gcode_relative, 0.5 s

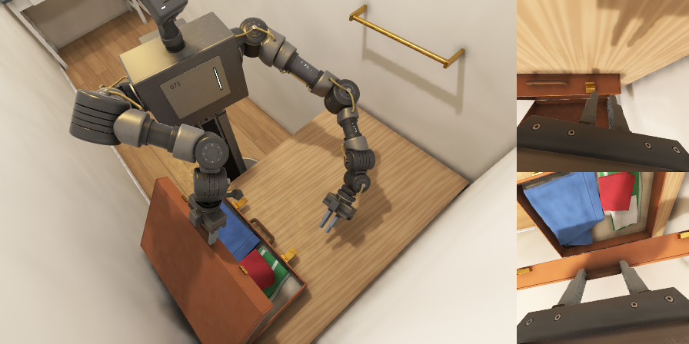R 565 -200 1175, 8 -41 -91, 98 20 0, 60. L 673 160 893, 27 -81 -52, 96 17 23, 19. Base. Camera 902 -93 1927, -48 14 -87, 49 86 -14

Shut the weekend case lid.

T1 G91 G1 X-6.3 Y35.5 Z-28.3 A1.1 B0.3 C-0.1 S54.0
